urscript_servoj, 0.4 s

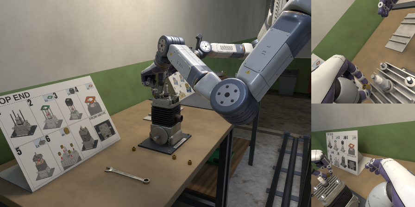R joints 8 52 -23 112 85 -37 29, 490 -161 252, -7 82 -57, 100 9 0, 96, tips 15 -20 119, 21 114 120, 4 115 121, -13 115 117, -28 112 97. L joints 31 22 -40 106 33 -74 8, 539 41 214, 5 -3 -100, -77 64 -6, 1, tips 14 -35 124, 17 -58 126, 7 -45 70, -10 -41 62, -21 -40 56. Torso joints 901. Base. Camera 269 975 469, 26 -92 -29, -96 -28 0
servoj([0.1428, 0.9131, -0.3974, 1.9479, 1.4766, -0.6492, 0.5098]) # right
rq_move(0) # right
set_thumb([0.015, -0.020, 0.119]) # right
set_index([0.021, 0.114, 0.120]) # right
set_middle([0.004, 0.115, 0.121]) # right
set_ring([-0.013, 0.115, 0.117]) # right
set_little([-0.028, 0.112, 0.097]) # right
servoj([0.5457, 0.3759, -0.6964, 1.8517, 0.5828, -1.2967, 0.1342]) # left
rq_move(251) # left
set_thumb([0.014, -0.035, 0.124]) # left
set_index([0.017, -0.058, 0.126]) # left
set_middle([0.007, -0.045, 0.070]) # left
set_ring([-0.010, -0.041, 0.062]) # left
set_little([-0.021, -0.040, 0.056]) # left
set_torso([0.901])
set_base([0.000, 0.000, 0.0000])

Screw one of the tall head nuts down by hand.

servoj([0.1441, 0.9124, -0.3980, 1.9467, 1.4765, -0.6500, 0.5099]) # right
set_thumb([0.016, -0.021, 0.119]) # right
set_index([0.021, 0.114, 0.119]) # right
servoj([0.5462, 0.3759, -0.6963, 1.8500, 0.5832, -1.2961, 0.1328]) # left
rq_move(255) # left
set_thumb([0.013, -0.051, 0.121]) # left
set_index([0.021, -0.044, 0.122]) # left
set_middle([0.007, -0.045, 0.069]) # left
